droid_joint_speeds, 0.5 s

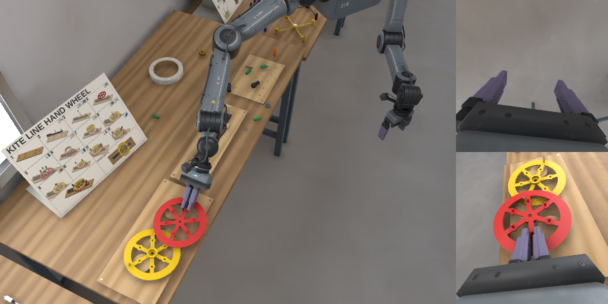R joints 26 80 -49 52 -20 -13 -70, 439 -907 851, 46 -62 -64, -80 -60 0, 11. L joints 16 -10 -31 84 0 -103 32, 462 -19 743, 0 0 -100, 0 100 0, 94. Torso joints 368. Base. Camera 1114 -1108 2097, -52 27 -81, 47 88 0

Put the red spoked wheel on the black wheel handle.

[-0.10, 0.11, -0.01, 0.37, 0.00, -0.23, 0.21, 1.00, 0.00, 0.00, 0.00, 0.00, 0.00, 0.00, 0.00, 0.00, 0.000, 0.000, 0.000, 0.000]
